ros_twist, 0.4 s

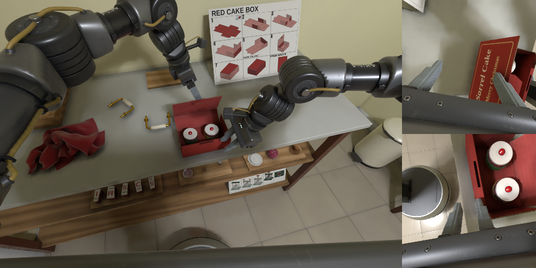R 455 -99 70, 3 46 -89, 96 23 15, 25. L 651 -3 136, 5 -34 -94, -98 -20 2, 95. Base. Camera 122 -3 588, 59 -2 -81, -4 -100 0

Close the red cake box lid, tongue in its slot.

right_twist: {linear: {x: 0.000, y: 0.000, z: 0.000}, angular: {x: 0.00, y: 0.00, z: 0.00}}
right_gripper: {position: 0.025}
left_twist: {linear: {x: -0.102, y: -0.035, z: -0.071}, angular: {x: 0.11, y: 0.40, z: -0.11}}
left_gripper: {position: 0.095}
cmd_vel: {linear: {x: 0.000, y: 0.000}, angular: {z: 0.000}}
